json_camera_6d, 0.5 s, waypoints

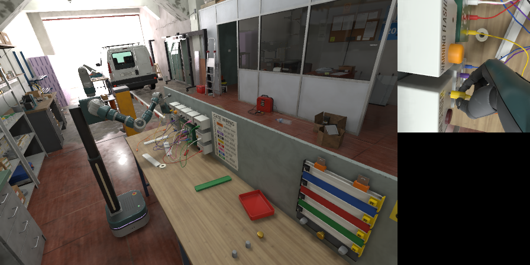R -275 -213 1878, 25 5 97, 26 96 -12, 1, tips 13 36 124, 16 60 125, 7 45 63, -10 43 56, -22 42 51. Base. Camera 1763, -11 -89 -44
{"arm": {"position": [-0.275, -0.213, 1.878], "rotation": [0.934, -0.281, -0.221, 0.260, 0.958, -0.118], "gripper": 0.001, "thumb": [0.013, 0.036, 0.124], "index": [0.016, 0.060, 0.125], "middle": [0.007, 0.045, 0.063], "ring": [-0.010, 0.043, 0.056], "little": [-0.022, 0.042, 0.051]}, "base": [0.000, 0.000, 0.000]}

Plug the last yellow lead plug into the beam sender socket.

{"arm": {"position": [-0.275, -0.213, 1.881], "rotation": [0.933, -0.291, -0.211, 0.273, 0.956, -0.112], "gripper": 0.005, "thumb": [0.013, 0.033, 0.124], "index": [0.015, 0.063, 0.126], "middle": [0.007, 0.045, 0.063], "ring": [-0.010, 0.043, 0.056], "little": [-0.022, 0.042, 0.052]}, "base": [0.000, 0.000, 0.000]}
